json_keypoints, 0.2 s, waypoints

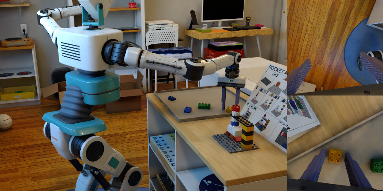R 538 -474 26, 0 0 -100, -42 91 0, 50. L 383 503 238, 0 0 -100, 0 -100 0, 128. Base. Camera -853 -1387 640, 63 71 -32, 74 -67 -3
{"right": {"points": [537.9, -474.4, 145.8, 552.4, -506.0, 25.7, 522.6, -442.3, 25.9]}, "left": {"points": [382.6, 503.3, 358.3, 382.9, 429.3, 238.3, 382.4, 577.3, 238.3]}, "base": [0.0, 0.0, 0.000]}

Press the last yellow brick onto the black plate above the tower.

{"right": {"points": [538.0, -474.4, 146.1, 544.0, -487.9, 26.1, 531.2, -460.4, 26.2]}}
